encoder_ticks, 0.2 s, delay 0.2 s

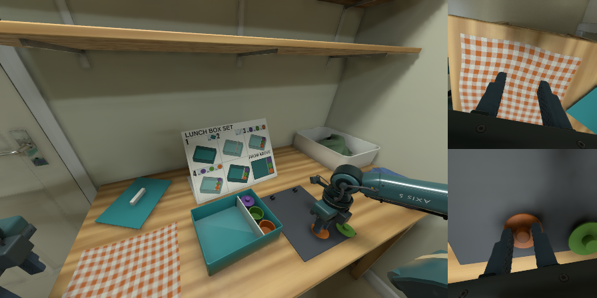R joints 68 91 -85 120 -98 75 20, 325 -412 31, 0 1 -100, 16 -99 -1, 25. L joints 145 73 -143 133 -79 81 -35, 323 300 148, 1 0 -100, 100 5 1, 42. Torso joints 327. Base. Camera 117 -23 500, 84 -22 -49, -26 -97 0
2820,3084,1083,3409,933,2900,2280,25,3700,2878,423,3557,1146,2970,1649,42,327,0,0,2048

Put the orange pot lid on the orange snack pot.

2821,3084,1083,3409,934,2900,2280,0,3700,2877,423,3557,1146,2970,1649,42,327,0,0,2048
